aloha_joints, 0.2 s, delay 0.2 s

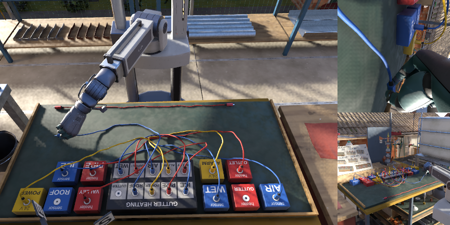R joints 24 90 32 -36 -38 -24, 616 -364 54, -5 -79 -61, 100 -4 -4, 0, tips 15 41 121, 16 64 122, 7 32 70, -8 29 63, -17 31 56. Torso joints 575. Base. Camera 1197 34 849, -64 4 -77, 6 100 0
[0.424, 1.563, 0.032, -0.631, -0.670, -0.416, 0.00, 0.015, 0.041, 0.121, 0.016, 0.064, 0.122, 0.007, 0.032, 0.070, -0.008, 0.029, 0.063, -0.017, 0.031, 0.056, 0.575, 0.000, 0.000, 0.000]

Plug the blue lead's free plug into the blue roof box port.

[0.411, 1.663, 0.040, -0.535, -0.779, -0.482, 0.00, 0.016, 0.053, 0.116, 0.017, 0.051, 0.119, 0.007, 0.033, 0.070, -0.008, 0.029, 0.063, -0.017, 0.032, 0.056, 0.575, 0.000, 0.000, 0.000]
